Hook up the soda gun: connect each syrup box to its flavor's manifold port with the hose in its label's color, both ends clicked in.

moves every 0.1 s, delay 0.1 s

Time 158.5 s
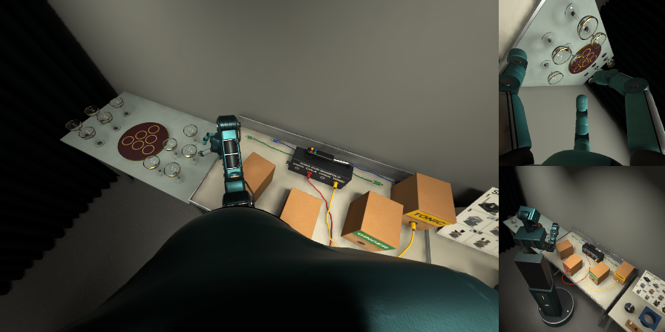C559 R451654365427564524435424503078t500413652i524514653m477513653e490632292

Rt500540506
Rt500544500
Rt500544492
Rt500542486
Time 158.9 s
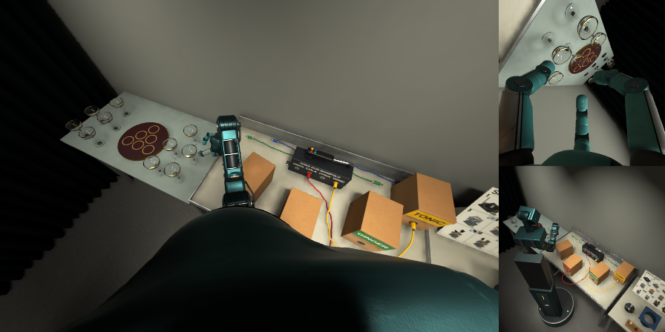C559 R451654365427564524435424503045t500461657i524514653m477513653e490632292

Rt500538480
Rt500532476
Rt500526476
Rt500521479
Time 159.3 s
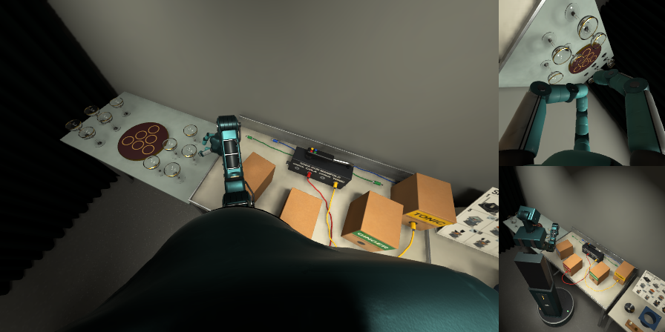C559 R452654365427564524435424503023t500505637i524514653m477513653e491632292

Rt500517482
Rt500509484
hold
Rt500500494 B502500496
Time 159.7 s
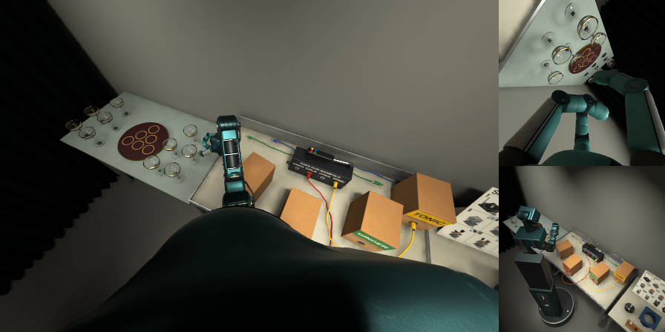C559 R452654365427564524435424503039t500529612i524514653m477513653e491632292

Rt500499495 B508500486
B517500471
R501501503 B525499456
B531498444
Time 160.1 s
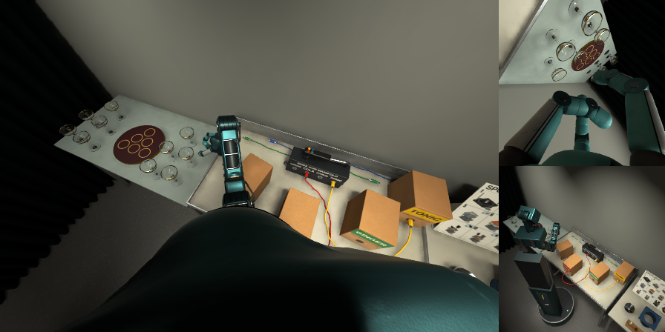C559 R451654365427564524435424503039t500529604i524514653m477513653e491632294

R502502504 B537498436
Rt500500501 B540498433
B541497429
Rt500501502 B541497427
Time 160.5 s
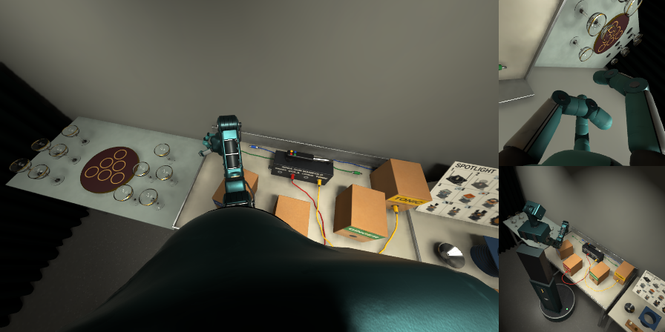C559 R452654365427564524435424503039t500528603i524514653m477513653e491632292

B539497432
Rt500501502 B536498439
B530498449
B524499459
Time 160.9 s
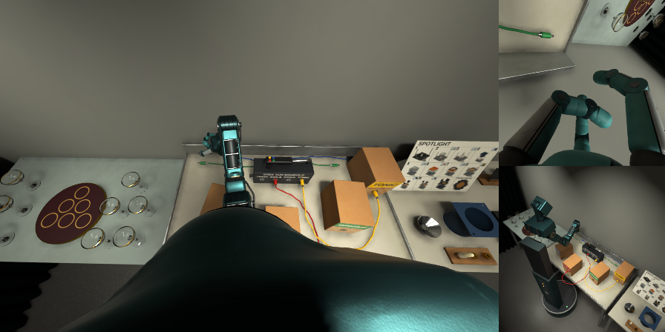C559 R452654365427564524435424503039t500529606i524514653m477513653e491632292

B516499473
R499498497 B508499487
hold
R498499497
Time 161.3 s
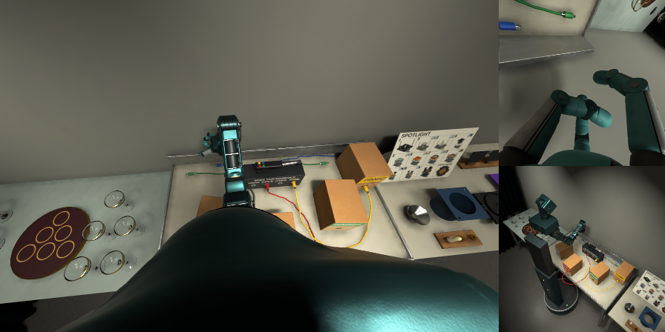C559 R452654364427564523435424503040t500530606i524514653m477513653e491632292

hold
R500500500
hold
hold
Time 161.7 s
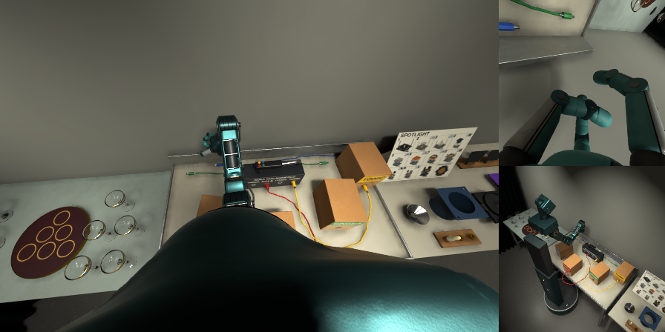C559 R451654365427564524435424503039t500530606i524514653m477513653e491632293

hold
hold
B500500500
R500503500
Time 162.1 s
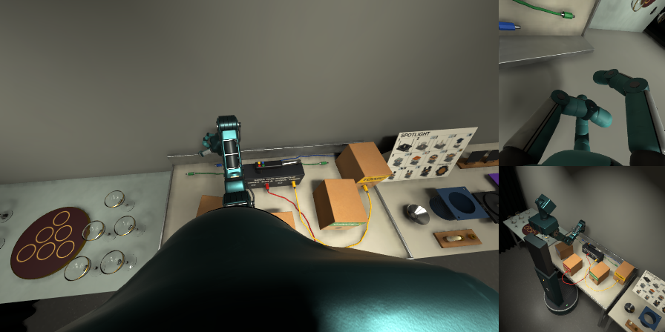C559 R451654365427564524435424503040t500530606i524514653m477513653e490632292

R500509501e500509500
R500517500e500518500
R500523500e500522499
R500526500e500522498
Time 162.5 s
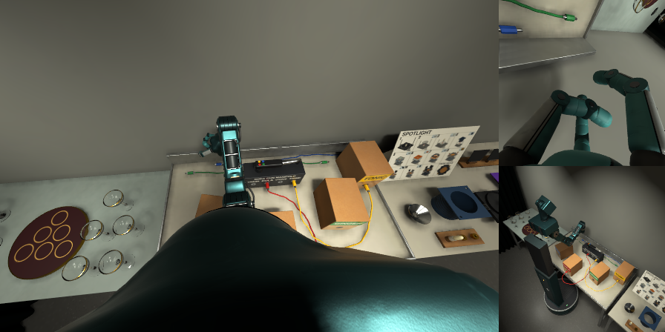C559 R451655364427564524435424503040t500530606i524514653m477513653e490633292

R500523500e500521499
R500520500e500521500
R500519500e500521500
R500520500e500521500
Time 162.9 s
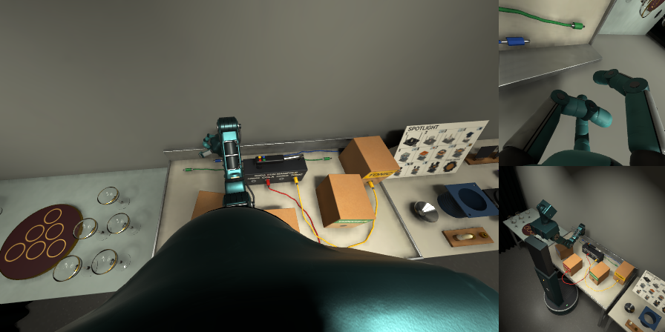C559 R452656365427564524435424503040t500530606i524514653m477513653e491632292

R500520500e500521500
R500517500e500520501
R500510500e500514502
hold
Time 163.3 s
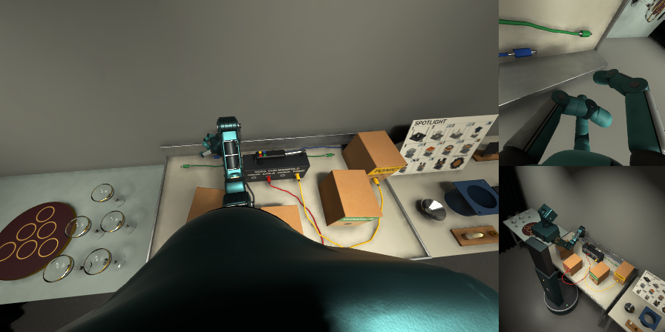C559 R452655365427564524435424503040t500530606i524514653m477513653e491632292

hold
hold
hold
hold
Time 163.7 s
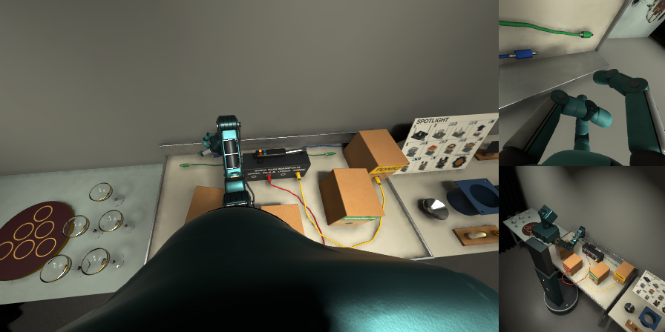C559 R451654365427564524435424503040t500530606i524514653m477513653e490632292

R495504500499499500500
R490508500499498499500
R482513500498497499500
R475519500497495499500
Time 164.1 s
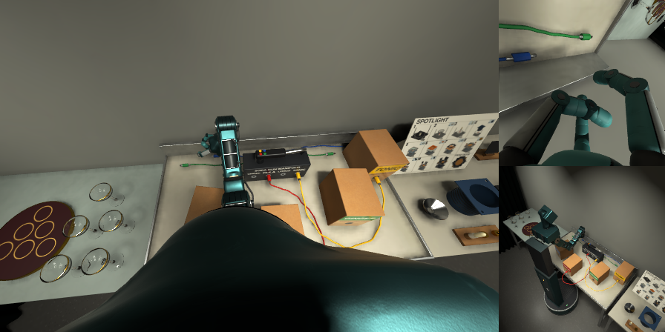C559 R449656365427565522434425503040t500530606i524514653m477513653e489632293

R468525500496494498500
R463528500495493497500
R461530500495493497500
R462530500496493498500
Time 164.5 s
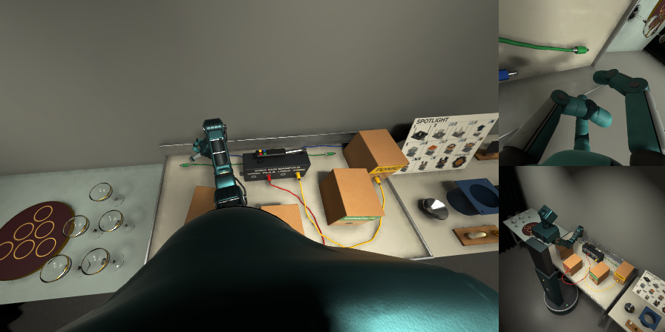C559 R436666364427568511432427501039t500530606i524514653m477513653e483628296

R469530500496493498500
R479530500497494498500
R489528500498497498500
R496524499
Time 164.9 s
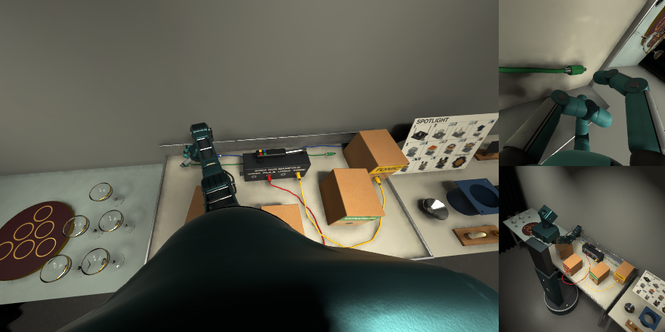C559 R423679364429570499430429498040t500530606i524514653m477513653e475620303

R500519500
R501514500
R501507500
R500502500
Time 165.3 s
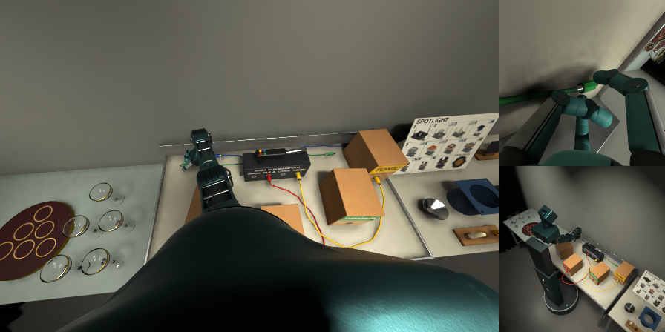C559 R421688364429571498429429498039t500530606i524514653m477513653e473616306

hold
hold
Ri492495500m509495500
Ri486492497m515492497
